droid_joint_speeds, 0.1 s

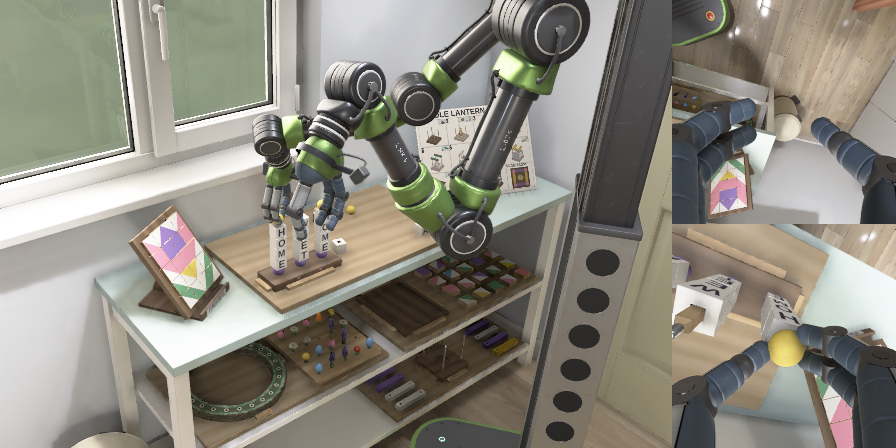R joints -21 37 45 -28 -98 -61, 625 -50 210, 2 13 -99, 14 98 13, 18, tips 0 -18 144, 12 18 146, -12 17 146. L joints 30 9 140 -25 -110 -159, 386 449 498, 6 4 -100, 39 92 6, 43, tips 0 30 146, 12 -30 146, -12 -29 146. Torso joints 824. Base. Camera 104 1421 1075, 21 -84 -49, -96 -26 3

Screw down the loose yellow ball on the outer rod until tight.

[0.12, 0.29, -0.53, 1.03, -0.37, 2.15, 0.97, 0.000, 0.000, 0.000, 0.000, 0.000, 0.000, 0.000, 0.000, 0.000, 0.00, 0.00, 0.00, 0.00, 0.00, 0.00, 0.66, 0.000, 0.000, 0.000, 0.000, 0.000, 0.000, 0.000, 0.000, 0.000, 0.000, 0.000, 0.000, 0.00]
